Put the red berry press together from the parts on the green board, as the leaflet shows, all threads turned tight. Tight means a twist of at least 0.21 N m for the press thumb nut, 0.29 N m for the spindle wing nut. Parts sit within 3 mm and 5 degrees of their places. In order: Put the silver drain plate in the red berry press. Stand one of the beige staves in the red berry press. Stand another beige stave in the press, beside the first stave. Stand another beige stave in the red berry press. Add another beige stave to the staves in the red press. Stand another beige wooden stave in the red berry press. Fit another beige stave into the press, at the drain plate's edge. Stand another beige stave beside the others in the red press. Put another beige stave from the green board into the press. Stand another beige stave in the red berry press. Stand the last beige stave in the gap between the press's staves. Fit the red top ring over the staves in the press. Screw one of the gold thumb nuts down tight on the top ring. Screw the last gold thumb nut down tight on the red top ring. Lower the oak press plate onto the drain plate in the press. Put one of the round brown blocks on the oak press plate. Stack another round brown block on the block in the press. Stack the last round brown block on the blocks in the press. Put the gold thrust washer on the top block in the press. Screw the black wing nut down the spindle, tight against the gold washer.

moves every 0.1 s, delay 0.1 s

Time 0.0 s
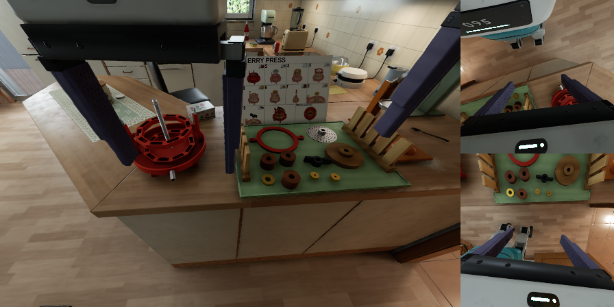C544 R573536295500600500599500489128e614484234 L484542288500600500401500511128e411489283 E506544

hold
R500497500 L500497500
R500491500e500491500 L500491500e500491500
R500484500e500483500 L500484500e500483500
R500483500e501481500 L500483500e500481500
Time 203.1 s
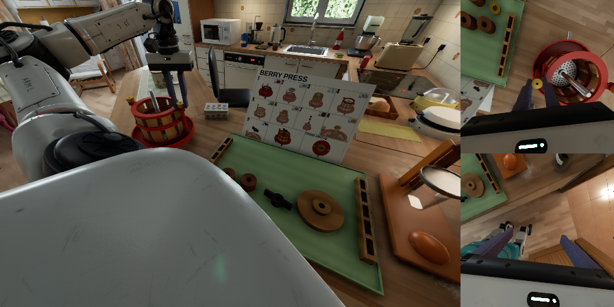C544 R593535205500600500553500415128e571488136 L457573388500600500401500511026e410523332 E558544

L501500500500532500508
hold
hold
hold
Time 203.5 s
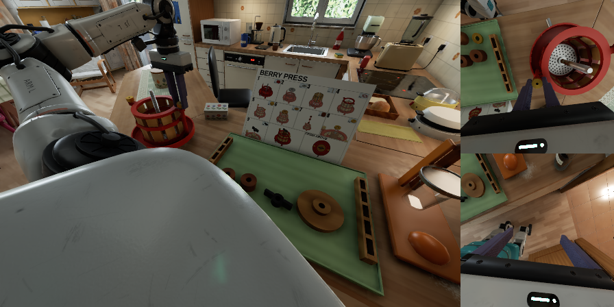C544 R593535205500600500553500415128e571488136 L457573388500600500412500548031e410523332 E558544

hold
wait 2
L500500500500477500500
L500500500500454500500
L500500499500447500500e499497498
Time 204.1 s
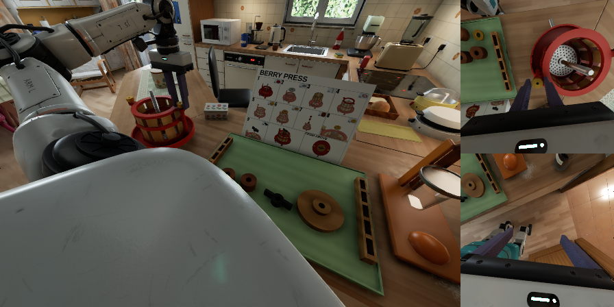C544 R593535205500600500553500415128e571488136 L457573388500600500406500535034e410523332 E558544

L499500499500446500500
L500500500500445500500
L500500501500446500500
L500499500500446499500e500499500
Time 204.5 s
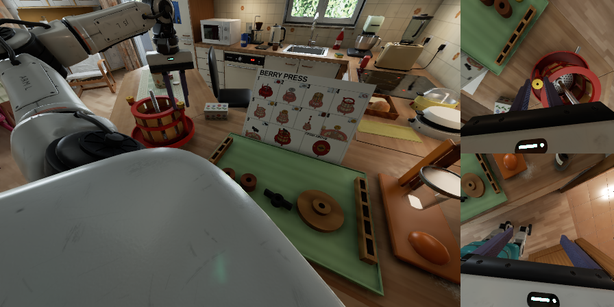C544 R593535205500600500553500415128e571488136 L457573388500600500410500456034e410521331 E558544

L500499500500445499500
L500500500500446500500
L500500500500446500500
L500500500500445500500
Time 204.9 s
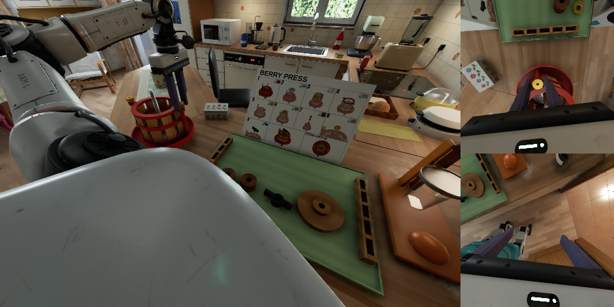C544 R593535205500600500553500415128e571488136 L457573388500600500471500404034e410520331 E558544

L500500500500445500500
L500500500500446500500
L500500500500446500500e500496498
L500500500500446499500
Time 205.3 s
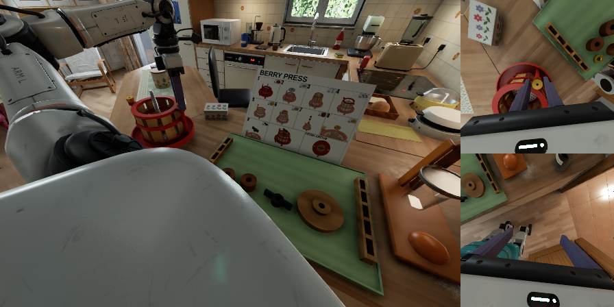C544 R593535205500600500553500415128e571488136 L457573388500600500551500414034e411516330 E558544

L500500500500446499500
L500500500500446500500
L500500500499445500500
L500500500500445500500e502493499
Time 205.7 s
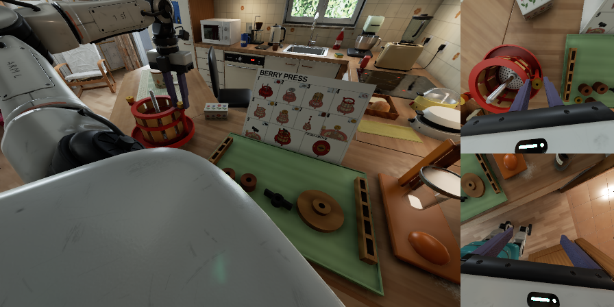C544 R593535205500600500553500415128e571488136 L457573388501600500598499478034e411513329 E558544

L500499500500446500500
L500499500500446500500
L500500500500446500500
L500500500500446500500
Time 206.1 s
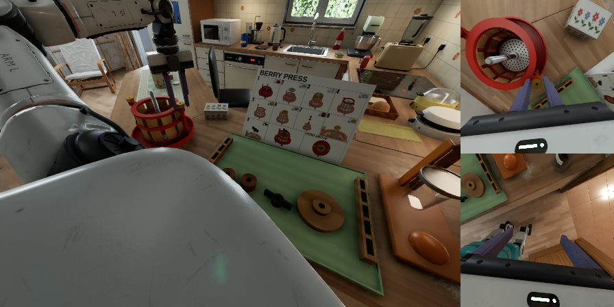C544 R593535205500600500553500415128e571488136 L457573388501600500582499557034e412510328 E558544

L500500500500446500500
L500500500499445500500e505490498
L500500500499445500500
L500500500500446500500
